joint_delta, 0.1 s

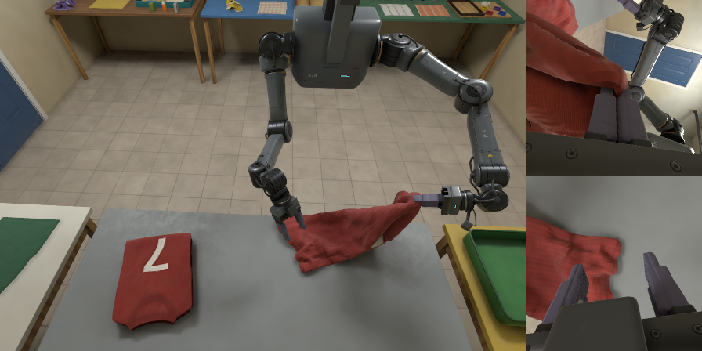R joints 34 -10 19 73 -57 -77 2, 670 -133 1005, 43 39 -81, 67 -74 0, 63. L joints 87 43 -119 51 -6 88 -32, 598 272 1124, -17 -94 -31, -6 -30 95, 6. Torso joints 526. Base. Camera 1201 -210 1937, -64 -4 -76, -6 100 0

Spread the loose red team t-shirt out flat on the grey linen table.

R503497506502493493504500 L522510496519490497505494 T484 B500500500
